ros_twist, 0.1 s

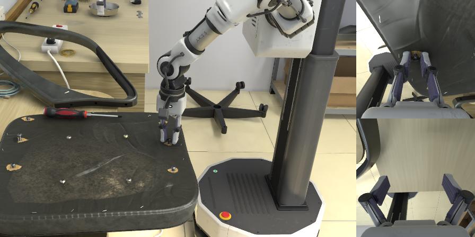R 679 -248 239, 0 0 -100, 0 -100 0, 96. L 437 466 98, 1 0 -100, 95 -31 1, 20. Camera 516 1561 767, -8 -87 -49, -100 6 5

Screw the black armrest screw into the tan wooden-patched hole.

right_twist: {linear: {x: 0.000, y: 0.000, z: 0.000}, angular: {x: 0.00, y: 0.00, z: 0.00}}
right_gripper: {position: 0.096}
left_twist: {linear: {x: 0.000, y: 0.000, z: 0.000}, angular: {x: 0.00, y: 0.01, z: 2.22}}
left_gripper: {position: 0.020}
